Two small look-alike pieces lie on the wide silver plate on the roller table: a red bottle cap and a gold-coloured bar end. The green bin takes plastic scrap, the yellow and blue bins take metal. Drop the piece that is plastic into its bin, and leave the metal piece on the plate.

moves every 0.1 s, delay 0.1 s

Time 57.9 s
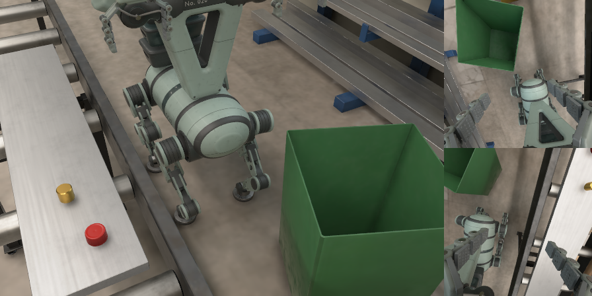C540 R449607475500600500411500455116e375562514 L542597498500600500411500455116e577552575

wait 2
R498499498499501499500
R494498494499502498500
R490496491498503498500
R486495488497504497500e490506507
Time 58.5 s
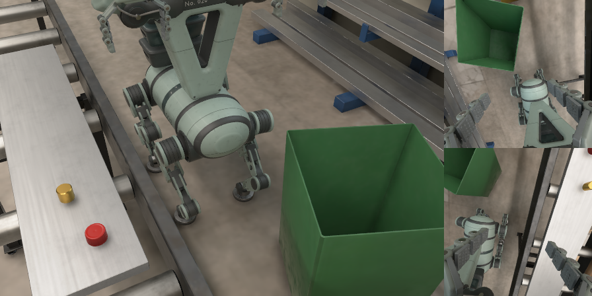C540 R448607474502600499410501456116e373563514 L543597499500600500411500455116e577552575

R483494486497505495500e487509509
R479494483497506494500e484514508
R475495480496507494500e482517507
R471495478495508494500e480520508
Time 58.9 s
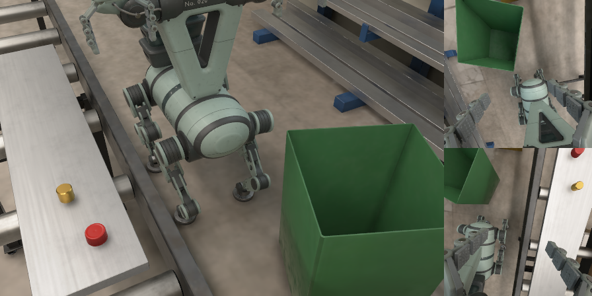C540 R440605468509599495407506463116e367567517 L543597499500600500411500454116e577552575

R468497477496508493500e480523508
R466500476496508492500e481527506
R465504475496509492500e482529505
R465507475497509492500e483532503
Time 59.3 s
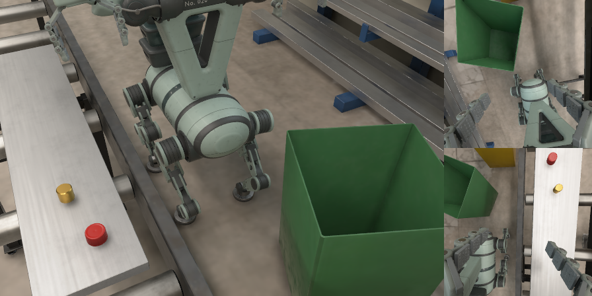C540 R426603458519597486405515474116e358578520 L543597498500600500411500455116e577552575

R467512474497508492500e486534499
R470517473498507492500e489537495
R474520472498506493500e493537491
R479524471499505494500e496537489
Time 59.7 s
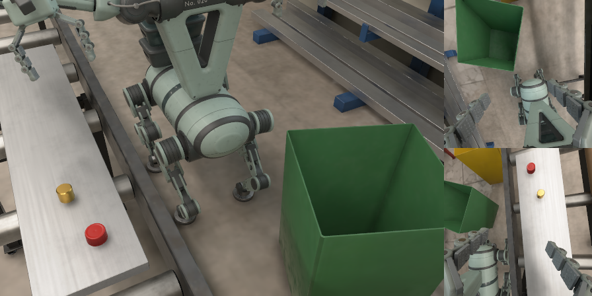C540 R412608446531593480405528485116e352595520 L542597499500600500411500455116e577552575

R486526471499504495500e501537483
R494528470500502496500e505535479
R502528469500500497500
R510526469499499498500e514528473 Le499499500
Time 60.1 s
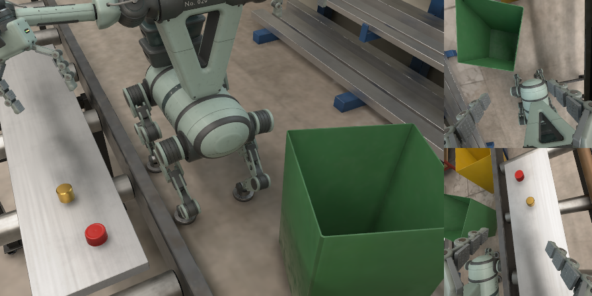C540 R405620433539589477408537489116e352611512 L542597499500600500411500455116e577552575

R518523469499499499500e516520473
R524517469498498501500e521515470
R528515470498496502500e524510469
R529509471497496504500e525504471
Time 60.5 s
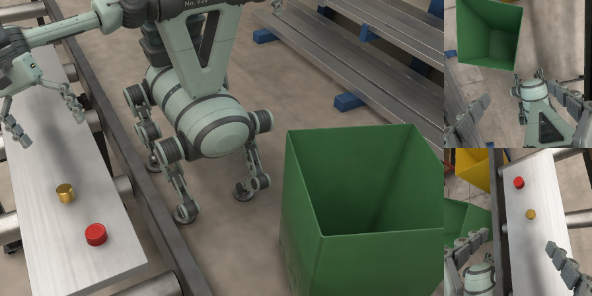C540 R412630419541588477409539486116e360622499 L542597499500600500411500455116e577551575

R528504473496497505500e525499473
R525501474496497506500e523493477
R520498476495498507500e521490480
R516494477494499508500e519488483
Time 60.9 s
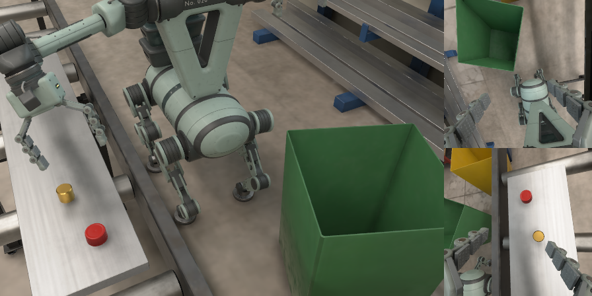C540 R424633407536590477407531479116e372622487 L542597499500600500411500455116e577551575

R514492479495499508500e518486486 Le500500500
R512490481495499508500e517485489
R509488483494499508500e515485490
R507486486494499507500e512486493
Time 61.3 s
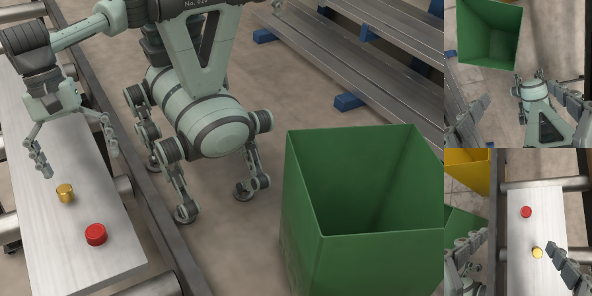C540 R431629397525592471405518476116e381616480 L542597498500600500411500455116e577551575

R506487488495500506500e511486494
R504488489496501506500e510489496
R503488491496500505500e509490496
R502490494497500504500e506491498
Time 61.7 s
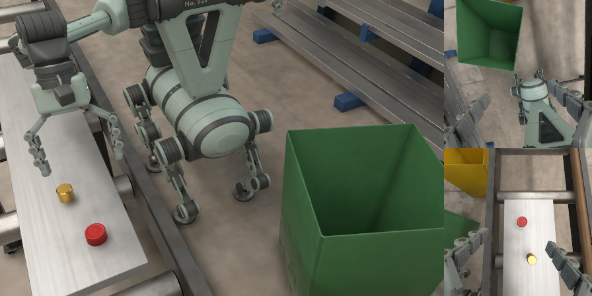C540 R433623391515592464404506474116e386610477 L543597498500600500411500454116e577551575

R501493495498500503500e504493499
R501496497498500502500
hold
hold
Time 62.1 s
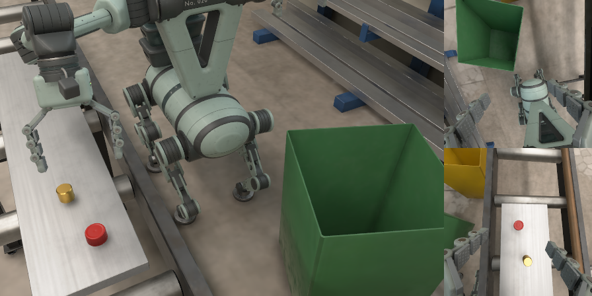C540 R434620389511592461403501474116e389606476 L542597499500600500411500455116e577551575

R500500500
hold
R500500500500500500460
R500508498500500500460
R499519496500500500460
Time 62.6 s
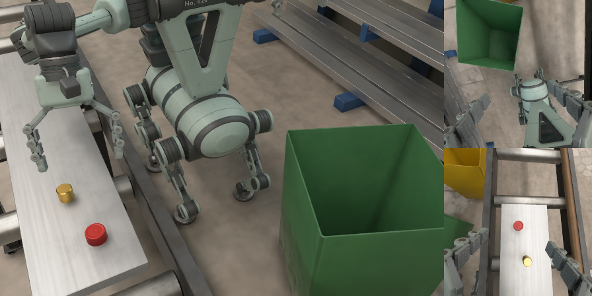C540 R434620389511591461403500474116e389606476 L542597499500600500411500455116e577551575

R499530492
R500537490
R502540489500500500460
R502540488
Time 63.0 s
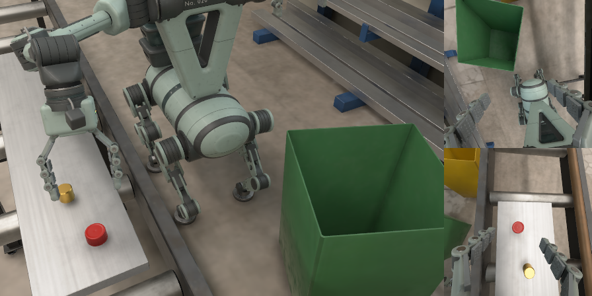C540 R434635385510591461403500474089e387611476 L542597499500600500411500455116e577551575

R502534489
R502526492
R502518494
R501513496500500500465
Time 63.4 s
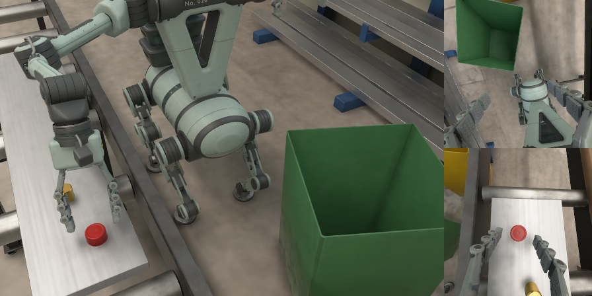C540 R435649381510591461403500474068e388616476 L542597499500600500411500455116e577551575

R501508498
R501504498
R500502499
hold
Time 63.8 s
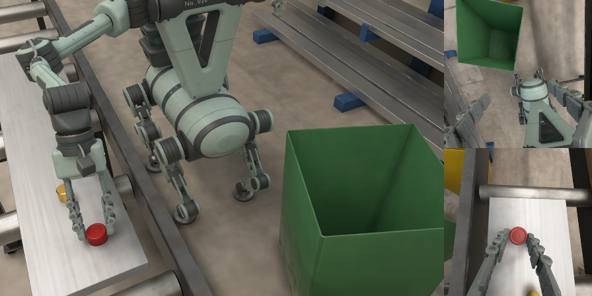C540 R436652380510591461403500474038e388618475 L542597499500600500411500455116e577551575

hold
R500492500500500500496
R502481502501500499500
R509471505
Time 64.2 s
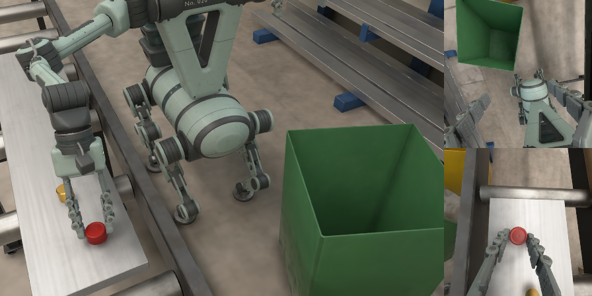C540 R436649380511591461403500474038e388617475 L542597498500600500411500455116e577551575

R517467509501500499500
R528470516502499498500
R536476522502499498500
R542485525502499498500
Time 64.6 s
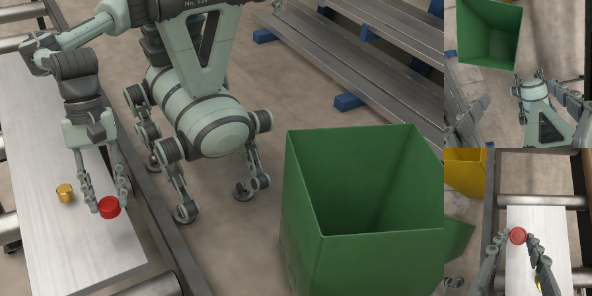C540 R445636385514592463404504473038e392613473 L542597499500600500411500455116e577551575

R544493526502499498500
R545499527502500498500
R545503527502500498500
R545506527502499497500
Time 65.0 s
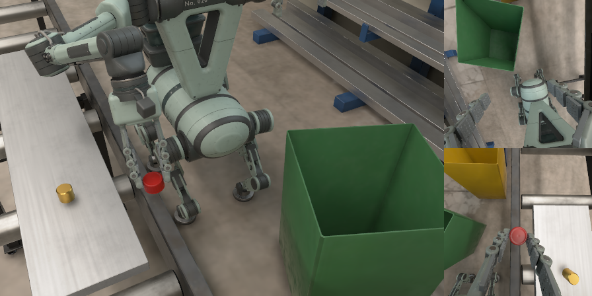C540 R465633397516592465404506473038e397612471 L542597499500600500411500455116e577551575

R544508526502499497500
R545509526502499498500
R544510526502499498500e519500494
R543512526502499498500
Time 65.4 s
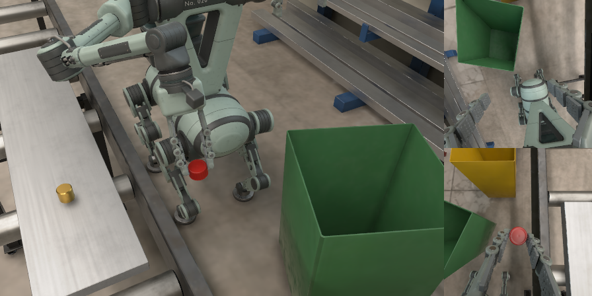C540 R483636408519593467404510473038e404613469 L542597499500600500411500455116e577551575

R543513526502499497500
R544515526502499497500
R543515526502499498500
R543516526502500498500
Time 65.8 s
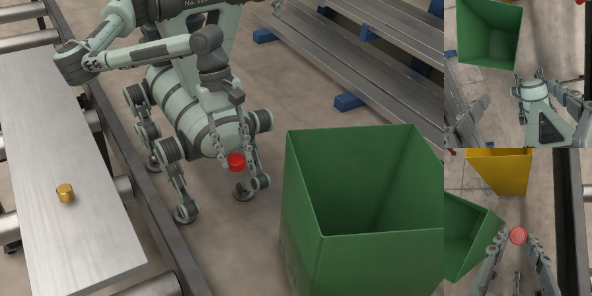C540 R505643421523593471405514472038e414615466 L542597498500600500411500455116e577551575

R542517526502500497500
R542518525502499497500
R542518525502499498500
R541520525502499498500
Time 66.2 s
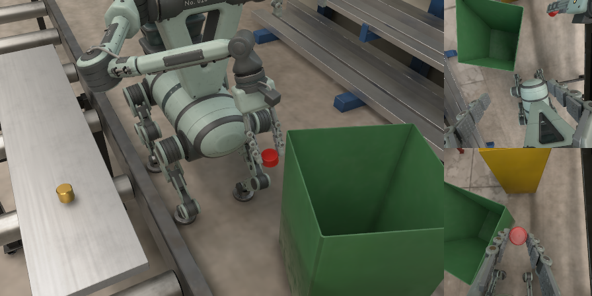C540 R524651432526593474406518472038e426618465 L542597499500600500411500455116e577551575

R541521525501499497500
R541521524501500497500
R541522524502500498500 L500500500
R540523524502499498500
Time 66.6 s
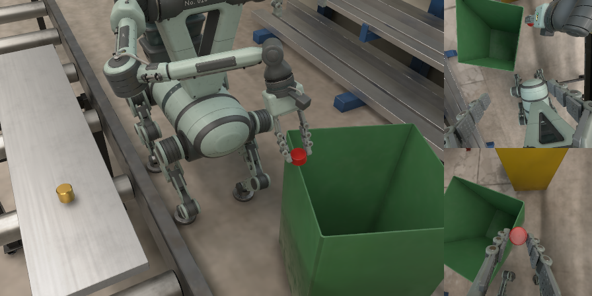C540 R542660443529593476407522472038e440622465 L542597499500600500411500455116e577551575

R540523524501499497500
R539524524501499497500
R539524524502499497500
R539525524502500497500
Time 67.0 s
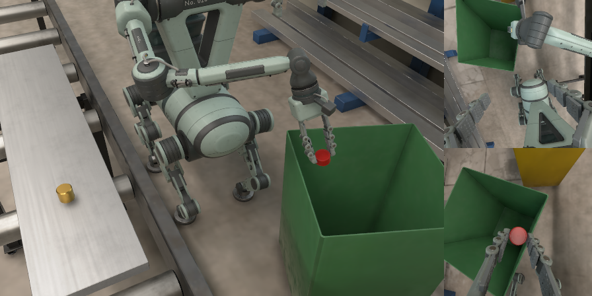C540 R560671454532592479408525471038e455627469 L542597498500600500411500455116e577551575

R538527523501500497500
R537528522501499497500
R537530522501499498500
R536531522501500498500
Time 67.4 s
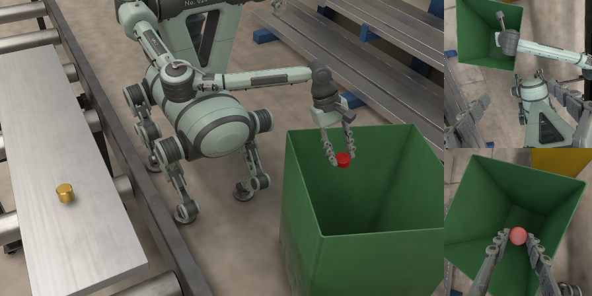C540 R578683465535592482409529471038e469632475 L542597498500600500411500455116e577551575

R534531520
R529529517
R524525514
R518520510
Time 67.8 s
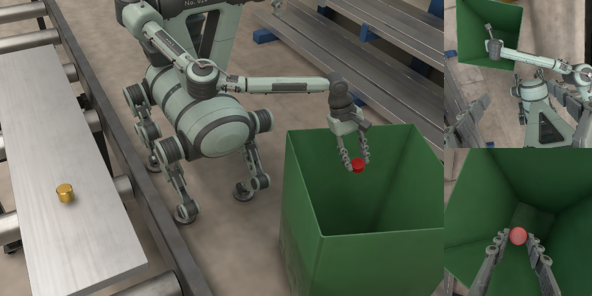C540 R592697473536592482409530472038e484637486 L542597498500600500411500455116e577551575

R512515507
R506508503
hold
hold
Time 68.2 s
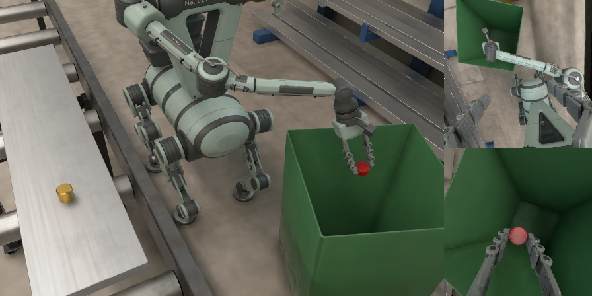C540 R597702476536591482409531472038e490640492 L542597498500600500411500455116e577551575

hold
R499498500501499501532
R499496499
R500492499501500502500
R498486500501500504500
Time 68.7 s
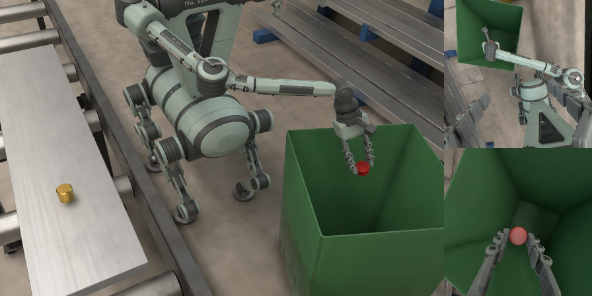C540 R596702476536592483409530471038e490639492 L542597498500600500411500455116e577551575

R494475501503499507500
R489467500504499509500
R482462499505499511500e506478500
R475461498506499513500e503480500
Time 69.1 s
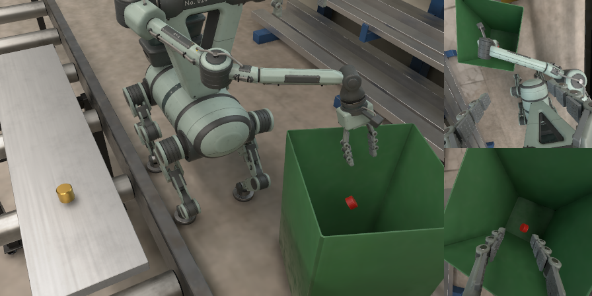C540 R594691476527595487407523471065e492632493 L542597498500600500411500455116e577551575

R469464498506498513500e498479495
R467467499506498513500
R468474498505499511500
R473481498504499509500
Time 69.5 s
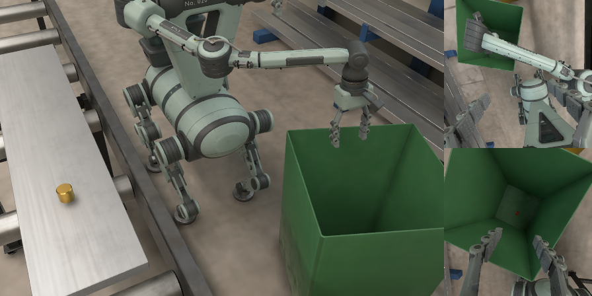C540 R581675475509600496405507470070e492623491 L542597498500600500411500455116e577551575

R484490499502500506500
hold
hold
hold
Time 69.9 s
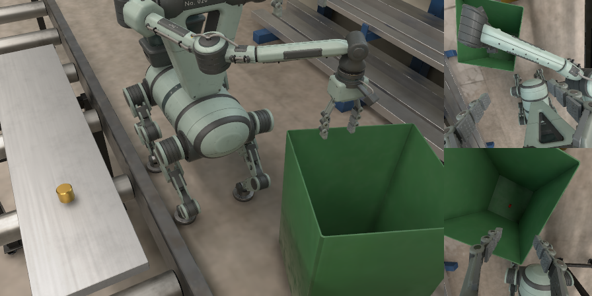C540 R574670475500600500405500470070e490620489 L542597499500600500411500455116e577551575

hold
hold
hold
hold
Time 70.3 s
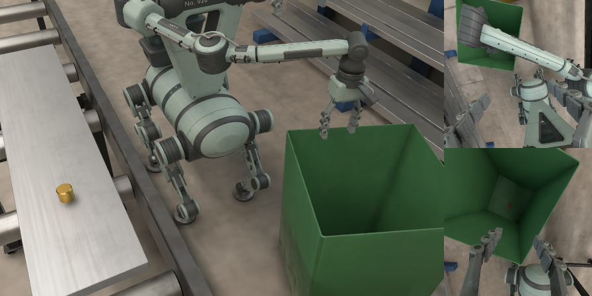C540 R574670475500600500405500470070e490620489 L542597498500600500411500455116e577551575

hold
hold
hold
hold
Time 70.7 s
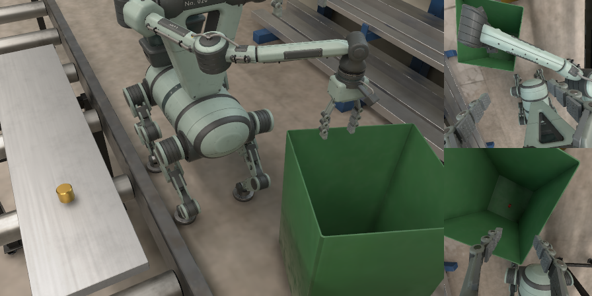C540 R574670475500600500405500470070e490620489 L542597498500600500411500455116e577551575

done
